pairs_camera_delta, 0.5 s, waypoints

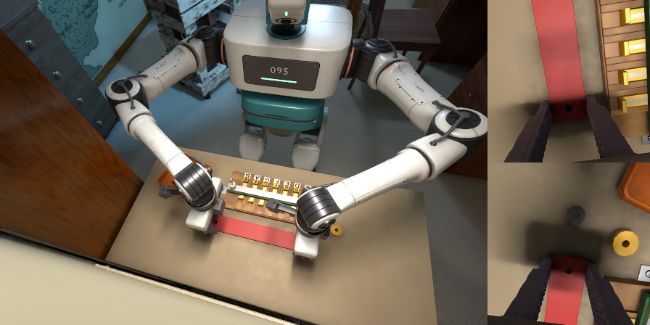R -83 173 725, 7 52 85, 25 -84 49, 45. L 155 218 677, 7 52 85, 25 -84 49, 45. Base. Camera 715, -7 -52 -85

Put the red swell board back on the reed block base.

R: position x=+0 y=-24 z=-31 grip=-10 | L: position x=+0 y=-24 z=-31 rotation rx=+0.0 ry=-0.1 rz=-0.1 grip=-10
